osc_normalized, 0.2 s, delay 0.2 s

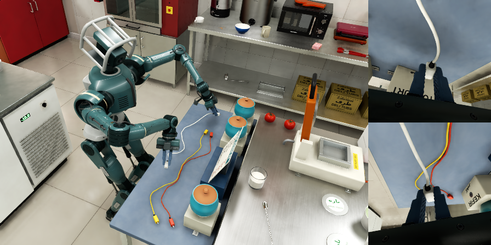R 452 -221 124, 13 -49 -86, 96 26 0, 16. L 547 350 62, 48 11 -87, -22 98 0, 16. Base. Camera 839 -1086 1183, -26 72 -64, 93 37 4

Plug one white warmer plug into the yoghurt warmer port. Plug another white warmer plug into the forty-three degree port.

[0.091, 0.103, -0.005, -0.003, 0.002, 0.227, 0.99, 0.095, 0.000, -0.033, 0.001, -0.001, -0.124, 1.00, 0.000, 0.000, 0.000]
